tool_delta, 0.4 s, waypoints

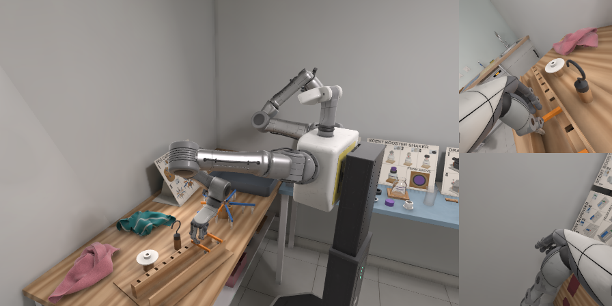R 419 240 1797, -57 -8 82, 73 42 55, 104, tips 9 -10 133, 25 112 135, 7 113 135, -11 113 131. L -127 784 1018, -5 100 -6, 62 7 78, 14, tips 16 -35 134, 26 -66 135, 7 -66 135, -11 -43 71. Base. Camera 893, 0 36 93, 100 0 0

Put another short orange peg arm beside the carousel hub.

R500500500t500500500i500500500 L500503528500500499500t500499500i500501500m500502500r500500500 B500500500
